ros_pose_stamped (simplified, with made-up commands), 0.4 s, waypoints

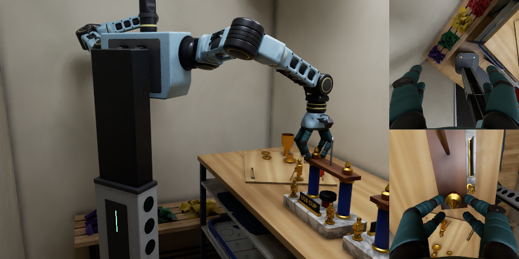R 133 -597 182, 0 0 -100, -69 73 0, 34, tips 19 -25 131, 19 25 131, -19 25 131, -19 -25 131. L 368 241 420, 0 0 -100, 0 -100 0, 112, tips 19 66 131, 19 -66 131, -19 -66 131, -19 66 131. Base. Camera -1031 -885 534, 82 52 -23, 54 -84 -1
right_pose: {position: {x: 0.1329, y: -0.5971, z: 0.1823}, orientation: {x: 0.369, y: -0.929, z: 0.000, w: 0.002}}
right_gripper: {position: 0.0335}
right_thumb: {thumb_x: 0.0187, thumb_y: -0.0249, thumb_z: 0.1309}
right_index: {index_x: 0.0186, index_y: 0.0248, index_z: 0.1313}
right_middle: {middle_x: -0.0186, middle_y: 0.0250, middle_z: 0.1312}
right_ring: {ring_x: -0.0186, ring_y: -0.0252, ring_z: 0.1314}
left_pose: {position: {x: 0.3684, y: 0.2410, z: 0.4196}, orientation: {x: -1.000, y: 0.000, z: 0.001, w: 0.000}}
left_gripper: {position: 0.1117}
left_thumb: {thumb_x: 0.0186, thumb_y: 0.0661, thumb_z: 0.1310}
left_index: {index_x: 0.0186, index_y: -0.0661, index_z: 0.1311}
left_middle: {middle_x: -0.0186, middle_y: -0.0661, middle_z: 0.1311}
left_ring: {ring_x: -0.0186, ring_y: 0.0661, ring_z: 0.1310}
base: {forward: 0.0000, left: 0.0000, turn_left: 0.000}

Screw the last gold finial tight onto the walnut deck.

right_pose: {position: {x: 0.1345, y: -0.5963, z: 0.1818}, orientation: {x: 0.373, y: -0.928, z: 0.000, w: -0.003}}
right_gripper: {position: 0.0225}
right_thumb: {thumb_x: 0.0187, thumb_y: -0.0194, thumb_z: 0.1309}
right_index: {index_x: 0.0186, index_y: 0.0224, index_z: 0.1312}
right_middle: {middle_x: -0.0186, middle_y: 0.0200, middle_z: 0.1312}
right_ring: {ring_x: -0.0186, ring_y: -0.0192, ring_z: 0.1314}
left_pose: {position: {x: 0.3686, y: 0.2407, z: 0.4196}, orientation: {x: -1.000, y: -0.001, z: 0.001, w: 0.000}}
base: {forward: 0.0001, left: 0.0000, turn_left: 0.000}
